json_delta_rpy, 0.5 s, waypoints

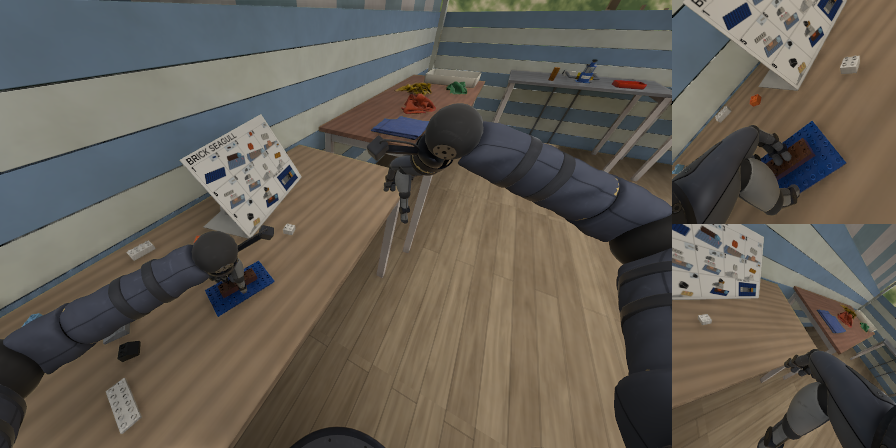R 542 -197 244, 1 0 -100, 100 0 1, 96, tips 15 -12 123, 21 106 124, 4 106 125, -13 107 122, -28 104 102. L 505 198 46, -8 -7 -99, -84 -54 10, 34, tips 15 -20 124, 23 -68 124, 6 -70 122, -10 -40 66, -21 -40 59. Base. Camera 126 -12 561, 74 -8 -67, -11 -99 0

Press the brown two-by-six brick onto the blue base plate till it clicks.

{"right": {"position": {"x": 5.5, "y": 1.7, "z": -2.0}, "rotation": {"roll": -0.1, "pitch": 0.3, "yaw": 0.0}}, "left": {"position": {"x": -6.0, "y": -2.2, "z": -20.7}, "rotation": {"roll": -1.3, "pitch": 3.9, "yaw": -0.6}, "grip": 0.54, "thumb": {"thumb_x": 0.2, "thumb_y": -0.4, "thumb_z": 0.0}, "index": {"index_x": 3.1, "index_y": -18.7, "index_z": 1.7}, "middle": {"middle_x": 2.1, "middle_y": -15.6, "middle_z": 7.3}, "ring": {"ring_x": 0.0, "ring_y": -0.1, "ring_z": -0.4}, "little": {"little_x": 0.6, "little_y": -0.1, "little_z": -0.5}}}
